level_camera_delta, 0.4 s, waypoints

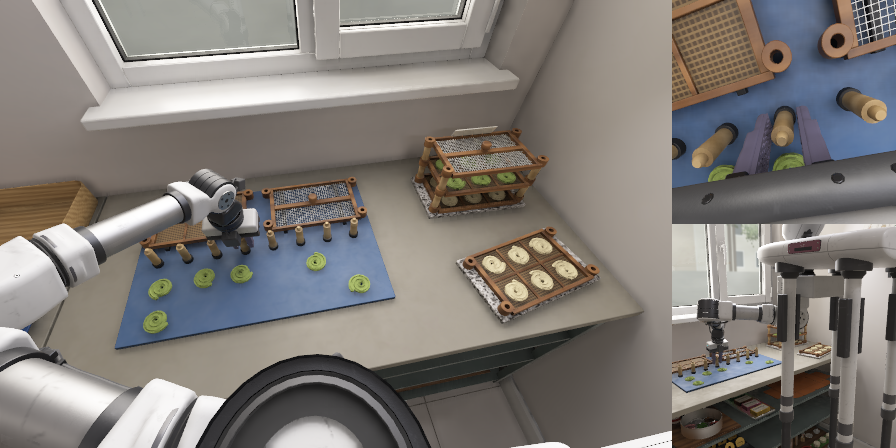R -228 597 435, -2 98 20, 99 0 11, 26. Base. Head -10 50. Camera 1401, 0 77 64, 100 0 0

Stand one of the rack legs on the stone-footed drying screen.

R500495500500500500486 B500500500
